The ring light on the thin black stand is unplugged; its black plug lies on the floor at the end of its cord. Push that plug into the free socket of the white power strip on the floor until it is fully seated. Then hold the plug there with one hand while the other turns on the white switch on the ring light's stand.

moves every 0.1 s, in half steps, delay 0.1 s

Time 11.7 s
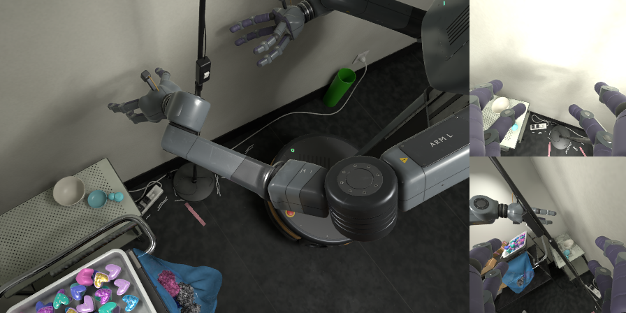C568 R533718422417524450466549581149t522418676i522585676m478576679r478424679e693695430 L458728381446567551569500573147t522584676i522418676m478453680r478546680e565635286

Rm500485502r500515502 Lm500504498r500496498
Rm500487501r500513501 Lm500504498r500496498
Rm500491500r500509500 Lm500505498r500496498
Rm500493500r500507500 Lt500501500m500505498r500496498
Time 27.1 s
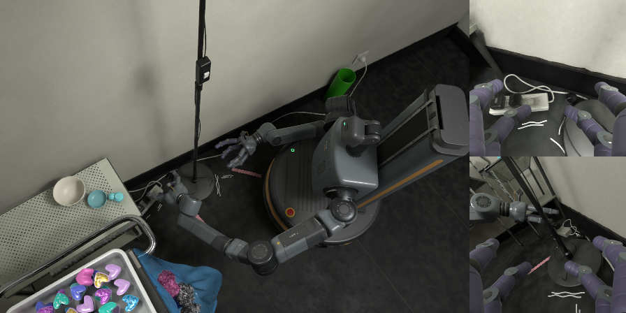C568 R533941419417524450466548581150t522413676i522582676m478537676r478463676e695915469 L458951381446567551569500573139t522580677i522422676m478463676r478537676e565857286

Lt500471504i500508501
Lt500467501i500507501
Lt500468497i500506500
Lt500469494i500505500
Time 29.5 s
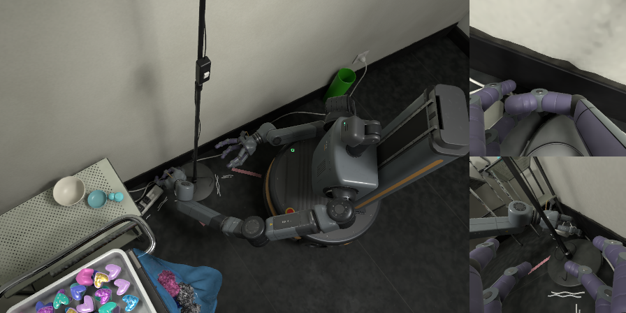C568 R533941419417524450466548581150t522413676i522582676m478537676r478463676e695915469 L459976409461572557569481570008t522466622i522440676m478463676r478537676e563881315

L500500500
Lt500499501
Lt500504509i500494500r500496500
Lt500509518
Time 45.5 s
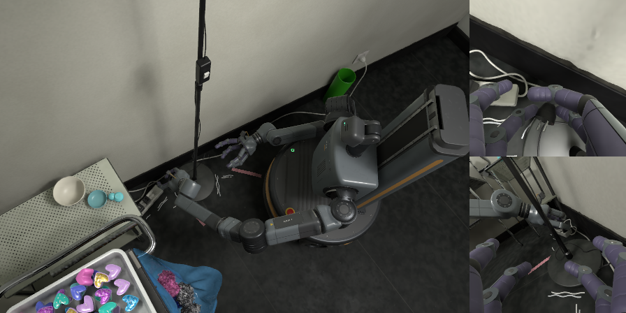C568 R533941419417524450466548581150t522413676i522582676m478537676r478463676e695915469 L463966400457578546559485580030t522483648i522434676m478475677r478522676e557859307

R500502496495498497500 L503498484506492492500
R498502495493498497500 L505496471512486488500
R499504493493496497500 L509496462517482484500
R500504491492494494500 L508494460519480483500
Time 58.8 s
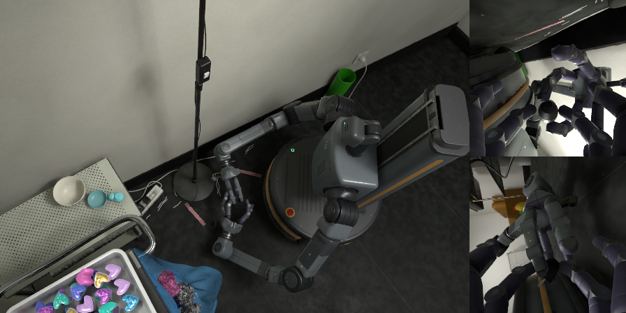C568 R550958369532523408503597526150t522413676i522582676m478526677r478474677e623918478 L555962369533494594410468530134t522572677i522418676m478473677r478527677e610901270

Lm500505498r500490497
Lm500508498r500486496
Lm500511497r500485495
L500500500m500513496
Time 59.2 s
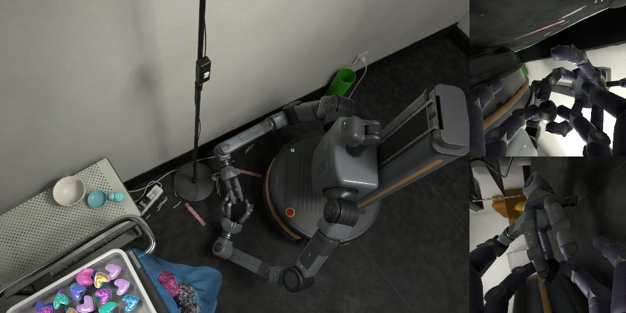C568 R551958369532523408503597526150t522413676i522582676m478527677r478474677e623918478 L555962369533494594410468530126t522563676i522418676m478476677r478524677e610901271

Lm500514495r500485495
Lm500515495
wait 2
Rm500508500r500492500
Rm500510500r500490500
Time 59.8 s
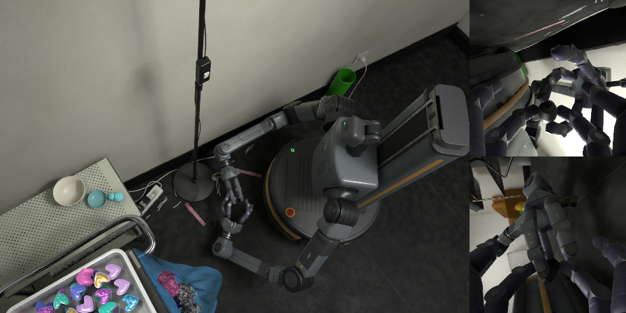C568 R551958369532523408503597526150t522413676i522582676m478526677r478474677e623918478 L555962369533494594410468530125t522563676i522418676m478476676r478524677e610901271

hold
Rm500509499r500491499
Rm500503499r500497499
hold
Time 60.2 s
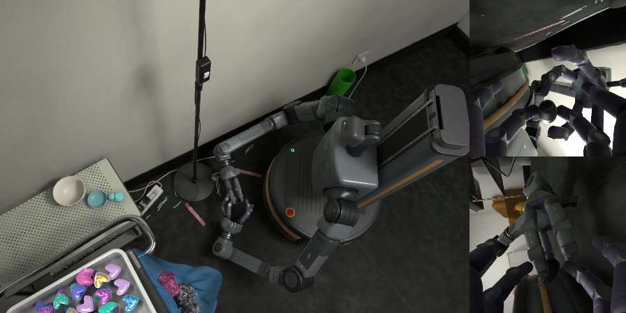C568 R550958369532523408503597526150t522413676i522582676m478537677r478464677e623918478 L555962369533494594410468530125t522563676i522418676m478476676r478524677e610901271

Rm500499500
Rr500501500
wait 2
R500498500 L498500481
R499494502 L491500460498502499500
R500486504 L471500446488502501500
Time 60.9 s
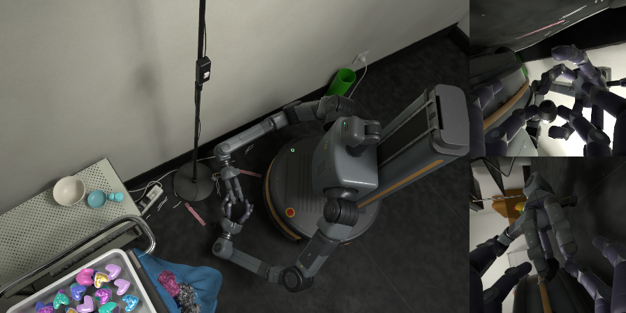C568 R550958369532523408503597526150t522413676i522582676m478537676r478463676e623918478 L555962368533494594410468530125t522563676i522418676m478476676r478524677e610901270

R499478506 L451498445479502503500
R497470505 L437498460471502504500
R496464505499500502500 L432500480467504504500
R496456498497500505500 L431500491463506507500
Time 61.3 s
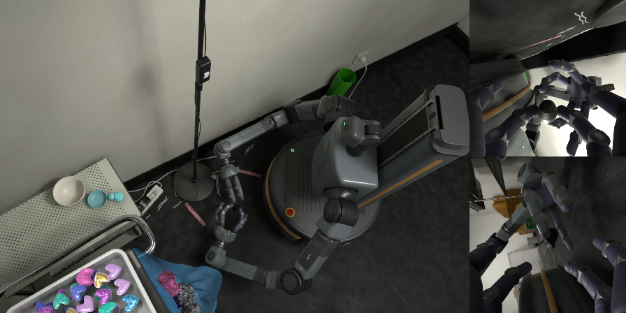C568 R550952370532523408503597526150t522413676i522582676m478537676r478463676e623917481 L544963357535511593411472537125t522563676i522418676m478476676r478524677e603895268

R495452491496502509500 L431498491464506509500e448466506
R494444484493502514500 L434498490464508509500
R493438479489502517500 L435498491466510510500
R492432471488504521500 L439498493467512513500
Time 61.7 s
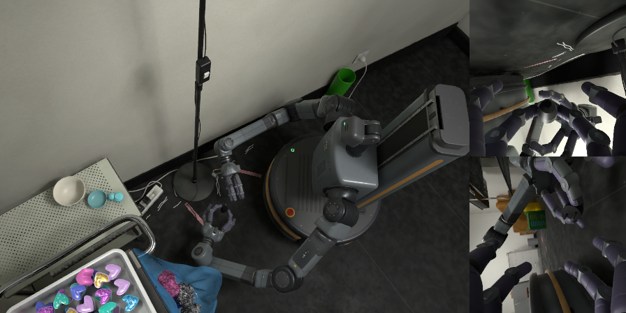C568 R549942368530523407497597523150t522413676i522582676m478537676r478463676e624917482 L530963354538534586415477547125t522563676i522418676m478476676r478524677e595890270

R491428469489504523500 L442498492466512515500
R489420468488504525500 L444498493468514516500
R488414465485504526500 L446500492470516516500
R486412464485506526500 L448498493472516517500
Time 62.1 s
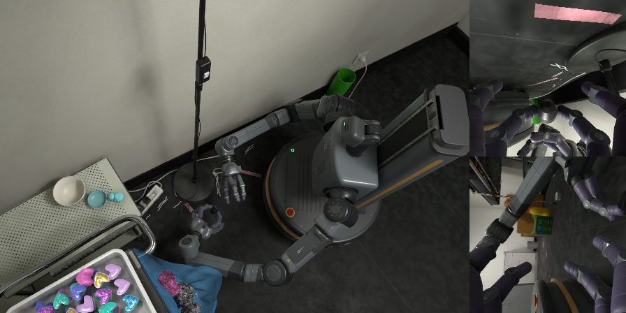C568 R547926362523519405480597515150t522413676i522582676m478537676r478463676e624917481 L518964352541557571422482560125t522563676i522418676m478476676r478524677e584884276

R485410466487506527500 L451496492473518518500
R484410468487506527500 L453498491474518521500
R484410468487506527500 L455498492476520522500
R484410470486506529500 L457498492480520523500
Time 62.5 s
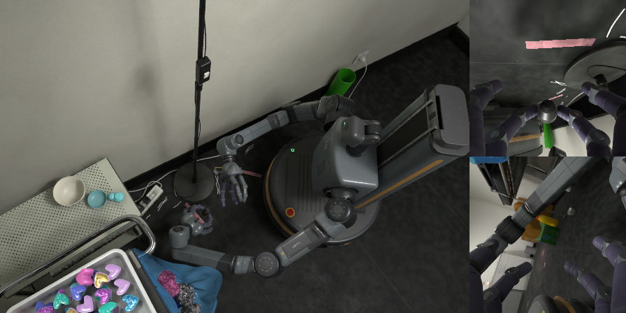C568 R543906354516514402461592506150t522413676i522582676m478537676r478463676e621918478 L506965349540575552433486573125t522563676i522418676m478476676r478524677e574879283

R482410473487504527500 L460496492481520524500
R481410475489504528500 L462498491483522525500
R478410476489506528500 L462496491485522526500
R481410475487508527500 L466496492489520528500
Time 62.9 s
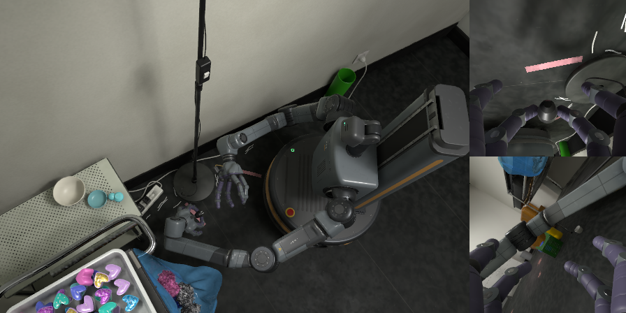C568 R539886348511508401442581500150t522413676i522582676m478537676r478463676e615917473 L497965347532588534448486584125t522563676i522418676m478476676r478524677e569873287

R482408478488508525500 L466496492492520530500
R481408480490508526500 L466496492496518531500
R480408481490508526500 L466496492499516533500
R482408482490508526500 L468496493502516532500
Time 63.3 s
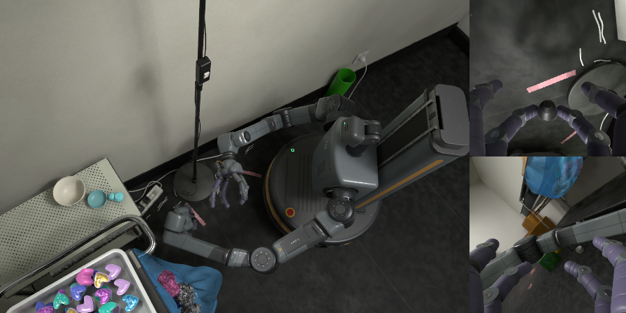C568 R534865343504501400426568497150t522413676i522582676m478537676r478463676e607915467 L489964345516596525465482592125t522563676i522418676m478476676r478524677e569870284

R483406485490510526500 L468498493504514533500
R485406486490510526500 L465498494508510535500
R486406487490512526500 L464496496512508535500
R487406489490514524500 L465498499515506534500
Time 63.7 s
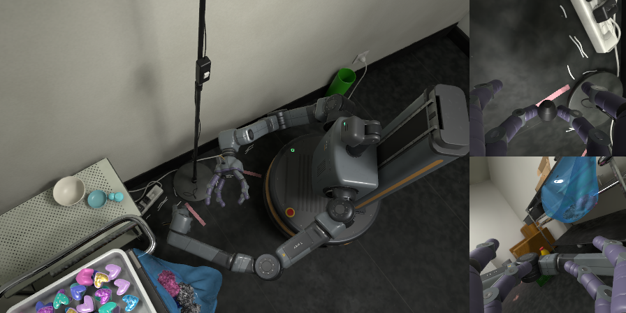C568 R530844339499494400414551498150t522413676i522582676m478537676r478463676e599911462 L480964343494596527481473594125t522563676i522418676m478476676r478524677e573869278

R491406491490514524500 L464498500517502533500
R493406492489514523500 L463500502520498532500
R496404494490516522500 L460500505521496530500
R500404496491520522500 L459500507521492530500
